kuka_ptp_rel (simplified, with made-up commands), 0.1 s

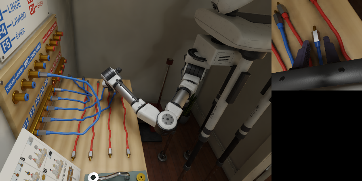R joints -56 71 82 112 -104 -84 56, 655 -115 45, -20 -54 -82, -94 35 0, 29. Torso joints 643. Camera 737 754 709, -19 -78 -60, -98 15 12

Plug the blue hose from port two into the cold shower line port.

PTP_REL {A1 0.12, A2 -0.28, A3 1.20, A4 0.06, A5 0.61, A6 1.27, A7 0.21}
